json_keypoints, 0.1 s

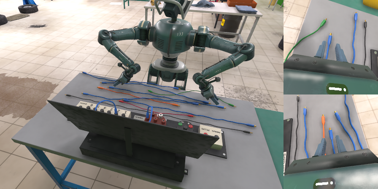R 390 -332 57, 2 -71 -70, -100 -4 1, 32. L 388 372 55, 1 71 -71, 100 0 1, 32. Base. Camera 1279 110 779, -73 -20 -65, -27 96 1
{"right": {"points": [387.7, -246.6, 140.8, 416.2, -331.0, 56.2, 364.1, -333.0, 56.8]}, "left": {"points": [387.4, 287.0, 140.5, 414.2, 371.6, 55.7, 362.5, 371.6, 55.2]}, "base": [0.0, 0.0, 0.000]}

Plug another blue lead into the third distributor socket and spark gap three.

{"right": {"points": [387.7, -253.6, 137.3, 416.3, -337.9, 52.8, 364.1, -340.0, 53.3]}, "left": {"points": [386.1, 296.1, 135.5, 412.8, 380.7, 50.7, 361.1, 380.7, 50.2]}, "base": [0.1, 0.0, 0.000]}
